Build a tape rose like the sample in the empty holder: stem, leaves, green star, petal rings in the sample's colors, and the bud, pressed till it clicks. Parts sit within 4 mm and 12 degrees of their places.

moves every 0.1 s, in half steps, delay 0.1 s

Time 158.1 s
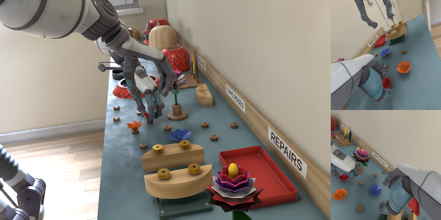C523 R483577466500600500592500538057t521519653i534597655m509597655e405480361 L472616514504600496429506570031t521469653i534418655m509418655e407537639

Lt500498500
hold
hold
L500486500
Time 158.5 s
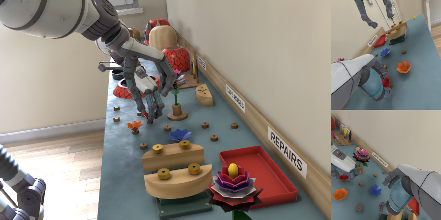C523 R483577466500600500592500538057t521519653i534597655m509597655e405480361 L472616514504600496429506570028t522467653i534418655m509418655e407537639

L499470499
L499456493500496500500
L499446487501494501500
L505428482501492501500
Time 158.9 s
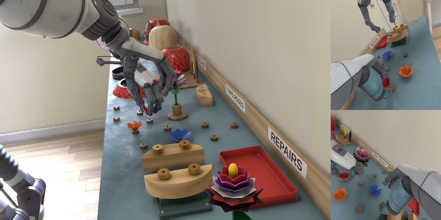C523 R483577466500600500592500538057t521519653i534597655m509597655e405480361 L472609514504600496428506569028t522467653i534418655m509418655e407535639

R500500500 L510412482500488500500e521466493
L516406490500486500500e521458496
L524402502500486500500e518454499
L534408515500488500500e514454503
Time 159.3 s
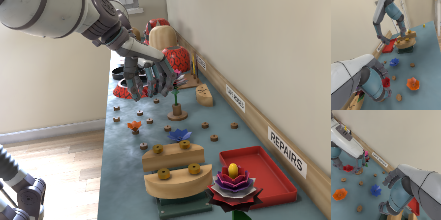C523 R483577466500600500592500538057t521519653i534597655m509597655e405480361 L474590511505600496422506562028t522467653i534418655m509418655e412529638

L543412525500488500500
L556426535501486501500
L566438542500486500500
L569460542500488500500
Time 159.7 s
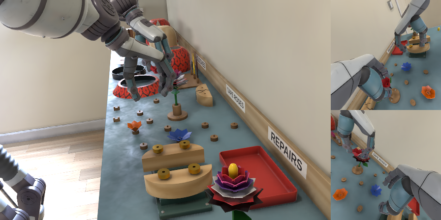C523 R483577466500600500592500538057t521519653i534597655m509597655e405480361 L485572517505600497416506554028t522467653i534418655m509418655e414519639

L564478541500490500500e504480501
L550488529500494500500e506484500
L535488519500496500500
L517494509
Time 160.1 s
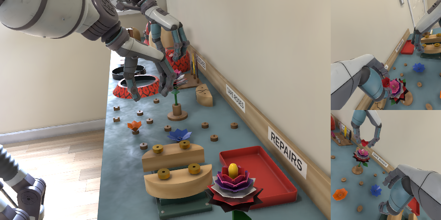C523 R483577466500600500592500538057t521519653i534597655m509597655e405480361 L498567524504600497413505549028t522467653i534418655m509418655e415515640

L504496501500498497500
hold
hold
hold
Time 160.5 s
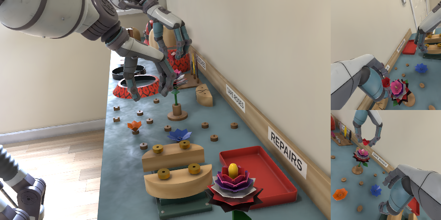C523 R483577466500600500592500538057t521519653i534597655m509597655e405480361 L499567525505600497412506548028t522467653i534418655m509418655e415515640

L496514493503500500500
L492526483507500502500
L490530481507500502500
L493526487506500500500
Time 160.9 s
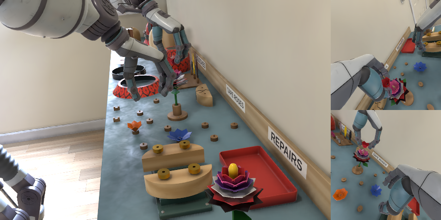C523 R483577466500600500592500538057t521519653i534597655m509597655e405480361 L498570523505600500412504548028t522467653i534418655m509418655e416516638

L496522493
L500516497
L504512501
L504510501
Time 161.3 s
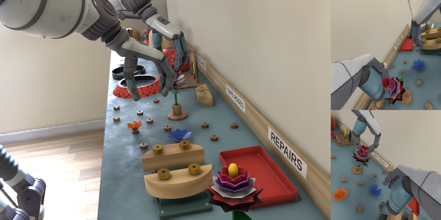C523 R483577466500600500592500538057t521519653i534597655m509597655e405480361 L497575522505600502412503548028t522467653i534418655m509418655e417518636

L503508500
L500508500
hold
hold
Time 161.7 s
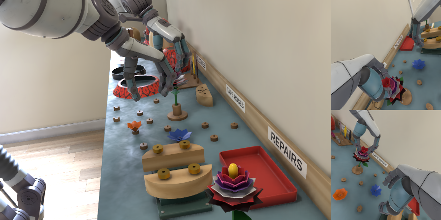C523 R483577466500600500592500538057t521519653i534597655m509597655e405480361 L498576522505600502412503548028t522467653i534418655m509418655e417519636

L500500500
L500502500
hold
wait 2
R499504479500504500500t500505500i500496500m500496500 Lt500503500i500496500m500496500
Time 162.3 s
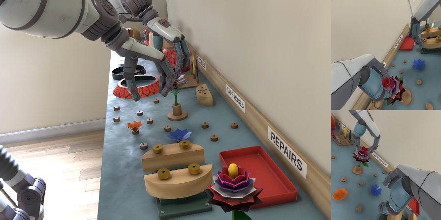C523 R483577466500600500592500538057t521519653i534597655m509597655e405480361 L498577522505600502412503548028t522467653i534418655m509418655e417519636

R497508453499510499500t500509500i500493500m500493500 Lt500507500i500493500m500493500
R494512428499514499500t500511500i500490500m500490500e447534459 Lt500509500i500491500m500491500
R493514412501518499500t500511500i500489500m500489500
R492518402501520499500t500509500i500494500m500495500 Lt500503500
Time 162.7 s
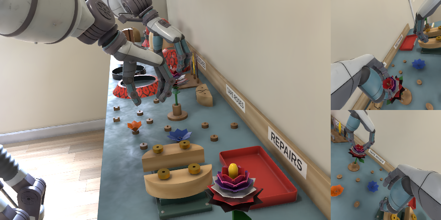C523 R482578457501600500595499533043t521527653i534590655m509590655e398484356 L498577522505600501412503548041t521473653i534411655m509411655e417519636

R491520401499520499500t500503500i500494500m500495500
R492518402499520499500t500503500m500496500
R493520404500520497500t500501499i500497499m500497499 L501496501
R493522404500520497500t499500500i500499500m500499500e437514472 L500486500
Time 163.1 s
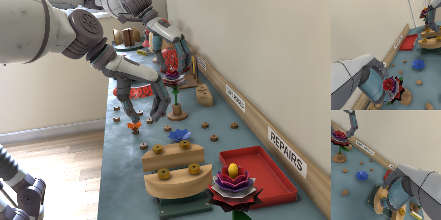C523 R480582438502600500598498520028t521534653i534582655m509583655e382490346 L497577522505600502412503548047t521476653i534408655m509408655e417519636

R492522402499520499500t500501500m500499500e441510476 L499472501
R492522402499520499500e440514478 L496466507500498500500
R493524404499520499500t500501500 L490466518500494500500
R492526405499520499500 L471484542499490501500e472486535
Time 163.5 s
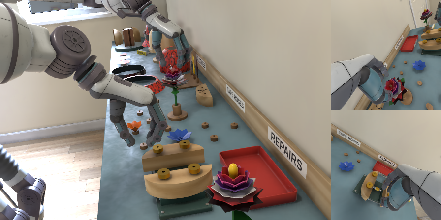C523 R479587414503600500600497503024t521536653i534580655m509580654e368493341 L497572523505600501412504547047t521476653i534408655m509408655e417517637

R492526405500520497500 L456500564499486501500e454492553
R492526405499520496500 L449510580500482503500e439498561
R492526405497520497500 L445512584500482503500e432498560
R495528405499520499500 L445512584500482503500e428496561
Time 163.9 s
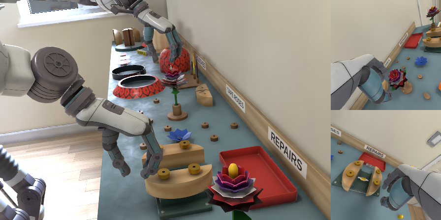C523 R477593392505600499599495487024t521536653i534580655m509580654e357496338 L489571535504600501408503538047t521476653i534408655m509408655e408515647

R495534405499520499500 L445514584499480504500e425496558
R493536404499522499500 L445514584499480504500e423494555
R495534408500522497500 L445510584500482503500e420488552
R493542418499518499500 L445516581499482504500e421488548
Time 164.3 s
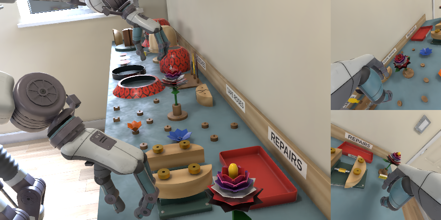C523 R476599371506600498596494472024t521536653i534580655m509580654e351497337 L477573554502600500403502524047t521476653i534408655m509408655e391514660

R494546431497516497500 L450516575499482504500e426488541
R497544459499510499500 L461512560500486503500
R500538483 L474508542501492501500
R501524496500502500500 L487508521501496501500
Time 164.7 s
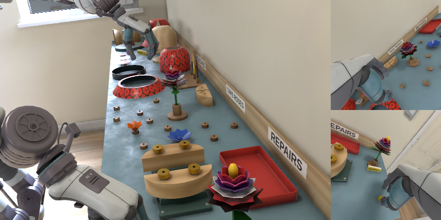C523 R474609357507600497592493461024t521536653i534580655m509580654e351498337 L466576570501600500401501512047t521476653i534408655m509408655e375512669

hold
hold
hold
R499514501497500500500
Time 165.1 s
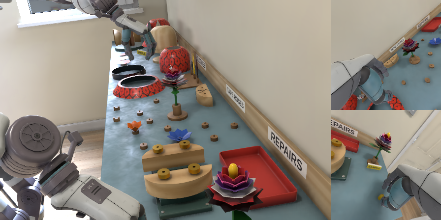C523 R474612356507600498592493461024t521536653i534580655m509580654e352499337 L465577572500600500401500510047t521476653i534408655m509408655e372511671

R499528501
R499532501
R500524500
R500512500
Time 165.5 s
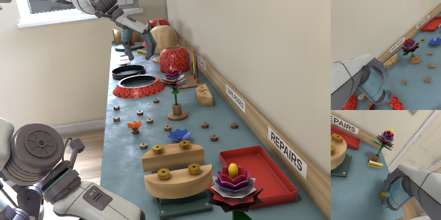C523 R474617356507600496592492461024t521536653i534580655m509580654e355499337 L465577572500600500401500510047t521476653i534408655m509408655e372511670

R499504501
hold
hold
Rt500501500i500497500m500498500
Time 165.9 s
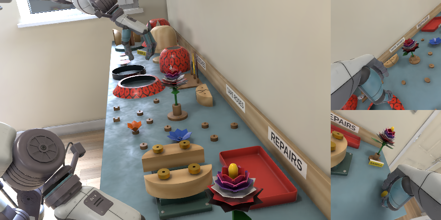C523 R474618356507600496592492461024t521536653i534580655m509580654e356499338 L465577572500600500401500510047t521476653i534408655m509408655e372511670

Rt500504500i500494500m500495500 L500500500
Ri500493499
Rt500504500i500493499m500495500
Rt500504500i500494500m500495500
Rt500504500m500495500
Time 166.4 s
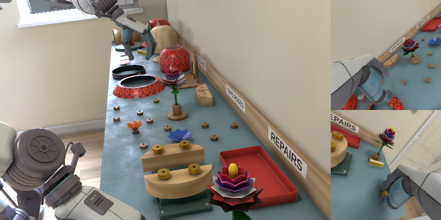C523 R474618356507600496592492461013t521540653i534573654m509575654e356499338 L465577572500600500401500510047t521476653i534408655m509408655e372511670

Rt500504500i500495500m500495500
Rt500499500i500499500m500495500
Rt500501500i500498500m500499500
Rt500505499i499497499m500499499
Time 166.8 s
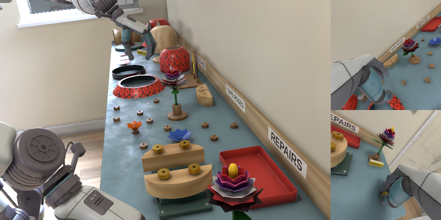C523 R474618356507600496592492461007t521542654i534569655m509569655e356499338 L465577572500600500401500510047t521476653i534408655m509408655e372511670

Rt500507499
Ri499496499m500498499
hold
hold
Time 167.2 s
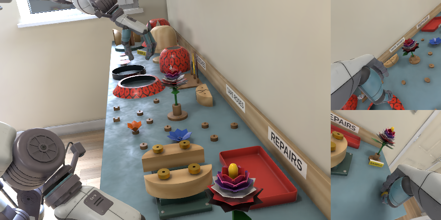C523 R474618356507600496592492461006t521543654i534569655m509570655e356499338 L465577572500600500401500510047t521476653i534408655m509408655e372511670

hold
R501486501
R500470506500498500500t501506498
R495454524500496500500m499497499
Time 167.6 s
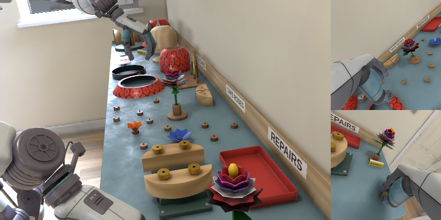C523 R474617356507600496592492461006t521542654i534568655m509570655e355499338 L465577572500600500401500510047t521476653i534408655m509408655e372511670

R489446544500496500500
R489438566500494500500
R489436580500492500500
R493438588500492500500t502507498i499496498
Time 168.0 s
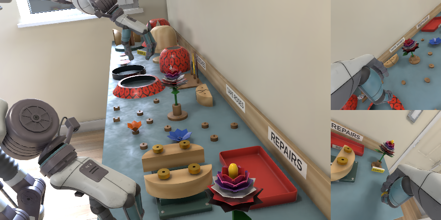C523 R472606365507600496593492464005t521543653i534568655m509569655e350498336 L464576572500600500401500510047t521476653i534408655m509408655e372511670

R498442590500492500500
R501446593500492500500
R504448593501490501500
R505452595501490501500
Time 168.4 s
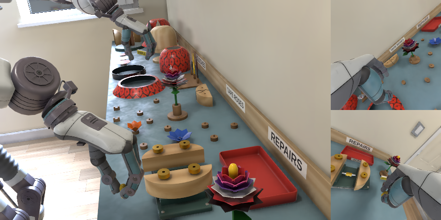C523 R472592385508600496595491469005t521543653i534569655m508569655e351497337 L465577572500600500401500510047t521476653i534408655m509408655e372511670

R507454596501492501500
R511456598499492501500
R514458598499492501500
R515462599501492501500e573482521
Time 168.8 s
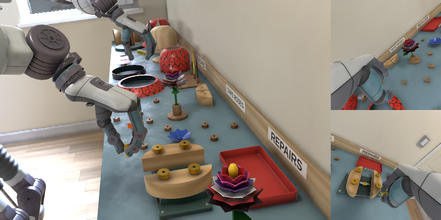C523 R473582406508600497597492476005t521543653i534569655m508569655e361496339 L464576572500600500401500510047t521476653i534408655m509408655e372511670

R515464599501492501500e579478527
R518466599500492500500e583482531
R519470601500492500500e587482538
R521474602500492500500
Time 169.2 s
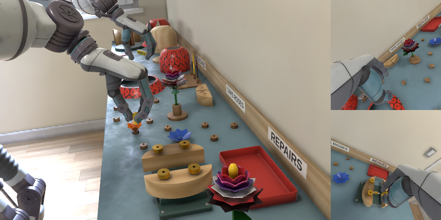C523 R477574428508600498598492482005t521543653i534569655m508569655e378492344 L465576572500600500401500510047t521476653i534408655m509408655e372511671

R525470604500492500500
R524480602501492501500
R526482602500492500500e585484557
R525486601500490500500e584480564
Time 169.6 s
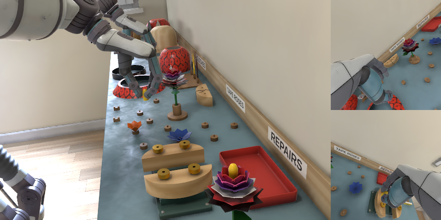C523 R482568451507600498599492487005t521543653i534569655m508569655e397489355 L465577572500600500401500510047t521476653i534408655m509408655e372511670

R525486604501490499500
R525492604500492500500
R528492604500492500500
R528496604500492500500e571494579
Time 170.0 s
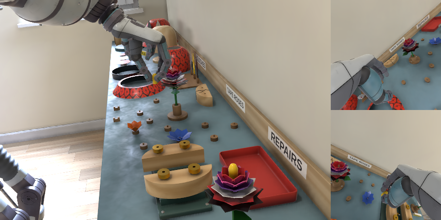C523 R487566473507600498600493494005t521543653i534569655m508569655e416486370 L465577572500600500401500510047t521476653i534408655m509408655e372511670

R528500604501492499500e566494583
R526502605501492499500
R525506604500492500500
R524506599500492500500
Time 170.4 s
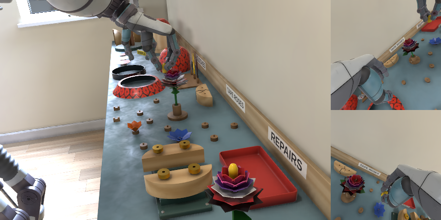C523 R493565497507600499600493500005t521543653i534569655m508569655e431485388 L465577572500600500401500510047t521476653i534408655m509408655e372511670

R522506595501492499500
R517506575
R509504553500496497500
R505500526
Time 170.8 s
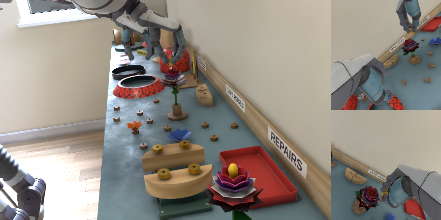C523 R498567517507600499600493505005t521543653i534569655m508569655e441487405 L465577573500600500401500510047t521476653i534408655m509408655e372511670

hold
hold
hold
R496512513501492501500e500500503
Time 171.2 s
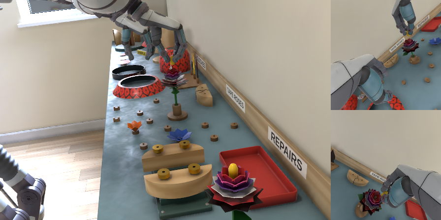C523 R499567520508600499599492506005t521543653i534569655m508569655e442488408 L465576572500600500401500510047t521476653i534408655m509408655e372511671

R491524525503486503500t500506499i499495499
R494528520504488501500
R497526508
R503516500
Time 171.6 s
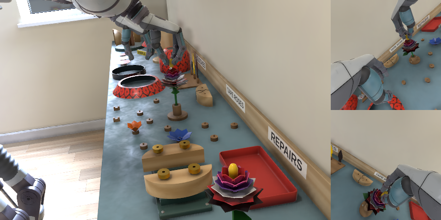C523 R497571524507600501599493513005t521543653i534568655m508569655e442489409 L465577573500600500401500510047t521476653i534408655m509408655e372511670

R503510497
R503512497
R500510500
R500508500
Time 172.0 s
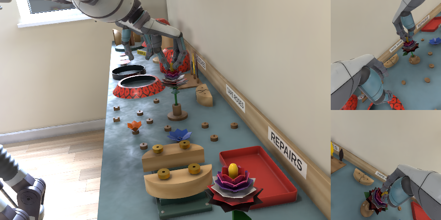C523 R498574524507600502599493514005t520543654i534568655m508569655e442491409 L465576572500600500401500510047t521476653i534408655m509408655e372511670

R500508500
hold
Rt502507498i499496498
hold
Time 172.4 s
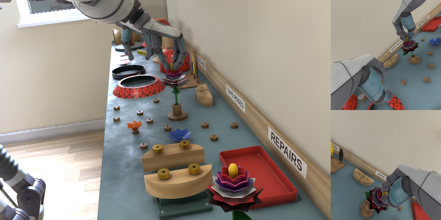C523 R498574524507600502599493514004t520543654i534568655m508568654e442492409 L464577572500600500401500510047t521476653i534408655m509408655e372511670

hold
hold
R500494500
R499482499
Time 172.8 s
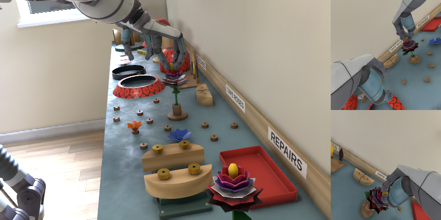C523 R498574524507600502599493514004t520543653i534568655m508568654e442492409 L464577572500600500401500510047t521476653i534408655m509408655e372511670

R500474497
R500472492
R503476483
R505482479
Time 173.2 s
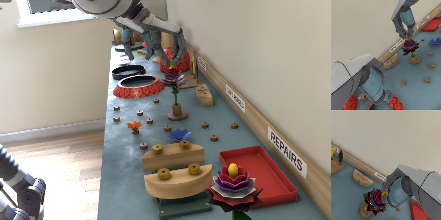C523 R498570523507600502599493514004t520544653i534568655m508569655e442489407 L465576572500600500401500510047t521476653i534408655m509408655e372511670

R503490486
hold
hold
hold
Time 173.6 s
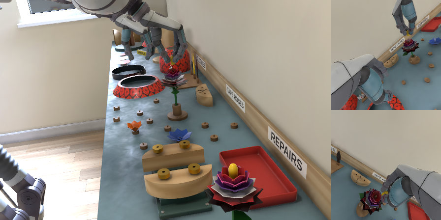C523 R499567520507600502599493514004t520544653i534568655m508569655e440488405 L465576572500600500401500510047t521476653i534408655m509408655e372511670

R497510511497488506500
R497520520496478510500
R497522520497480508500t503506499
R498520516499484504500
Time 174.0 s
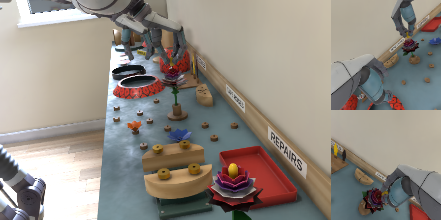C523 R498569522503600500598497522004t520544653i534568655m508569655e441488406 L464576572500600500401500510047t521476653i534408655m509408655e372511670

R500518508500490503500
R501514501
R501512499
R503510497
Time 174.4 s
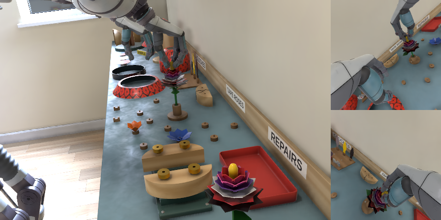C523 R498573524501600500596500529004t521544654i534568655m508569655e442489407 L465577572500600500401500510047t521476653i534408655m509408655e372511670

R501510499
R500508500
hold
hold
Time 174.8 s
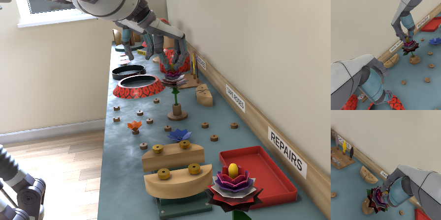C523 R498575524501600500596499529004t521543654i534568655m508568654e442490407 L465576572500600500401500510047t521476653i534408655m509408655e372511670

R500506500t501505499i499496499
Rt500502500i500499500m500499500
Rt500499500i500501500m500501500
hold
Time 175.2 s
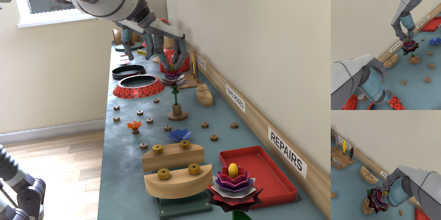C523 R498575524501600500596499529005t521543654i534569655m508568654e442491407 L464577572500600500401500510047t521476653i534408655m509408655e372511670

Rt500499500i500501500m500502500
Ri500501500
Rt500497500i500504500m500505501
Rt501496500m500505501
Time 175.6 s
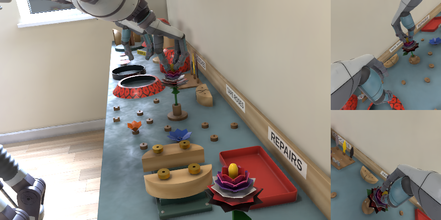C523 R498575524501600500596499529008t521541654i534570655m508569654e442491407 L464577572500600500401500510047t521476653i534408655m509408655e372511670

Ri500504500m500505501
hold
Rt500501500m500503501
Rt500502500
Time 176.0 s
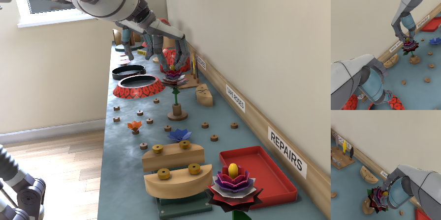C523 R498575524501600500596499529015t522538654i534574655m508574654e442491407 L465576572500600500401500510047t521476653i534408655m509408655e372511670

R499502499m500501500
R496500499502500493500e499496496
R493498498503500489500t500505499i499500499m501499500
R496496499503500492500i499499500m501496500
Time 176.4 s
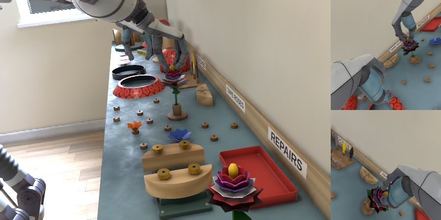C523 R498575524504600501596496529015t522539654i534575655m509575654e441490407 L465577572500600500401500510047t521476653i534408655m509408655e372511670

Rt500503499m500495500
R500500500i500501500m500495500
Ri500501500m500495500
Rt500499500m500495500
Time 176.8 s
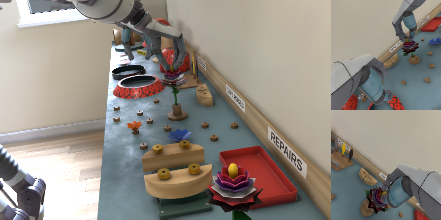C523 R498575524507600502595493529008t522543653i533574655m509569655e441491406 L465576572500600500401500510047t521476653i534408655m509408655e372511670

Rt500502499i500498499m500499499
Rt500503499i500497499
hold
Rt500500501i500499501m500497501
